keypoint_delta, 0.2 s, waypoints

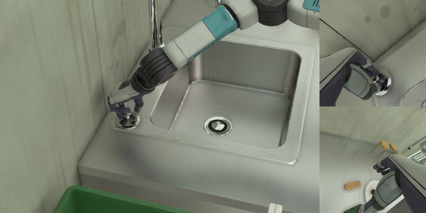R 428 708 1549, 0 100 0, -46 0 89, 93, tips 15 -10 122, 21 103 119, 4 105 123, -13 105 119, -28 101 98. L -117 961 1088, 0 100 0, 94 0 -33, 16, tips 15 -29 122, 24 -59 122, 7 -61 123, -9 -31 79, -19 -32 71. Camera 1900, -2 65 76, 100 3 0

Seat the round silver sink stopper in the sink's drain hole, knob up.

R500500500499500500499500500 L500500499485499506515499496t501493499i499499500m500503499r500500498l502500498
